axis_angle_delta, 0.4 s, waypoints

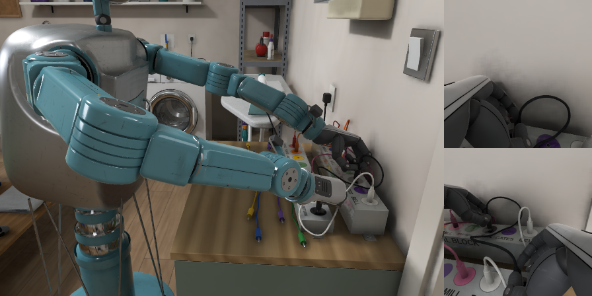R 618 -191 59, 7 70 -71, 100 -9 1, 1, tips 17 34 107, 18 57 108, 7 43 74. L 726 -104 89, 35 -62 -70, -88 -48 -1, 1, tips 17 -35 107, 18 -58 109, 6 -43 74. Base. Camera 445 -842 436, -7 93 -37, 100 7 0

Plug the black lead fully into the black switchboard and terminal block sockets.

right position: -0.2 -0.2 -0.2; gripper: 0.0; thumb: 0.3 2.2 -1.5; index: 0.5 -2.2 -1.6; middle: 0.0 0.0 -0.3
left position: -0.2 0.2 -0.3; gripper: 0.0; thumb: 0.4 -2.5 -1.8; index: 0.6 2.4 -1.9; middle: 0.0 0.0 -0.3
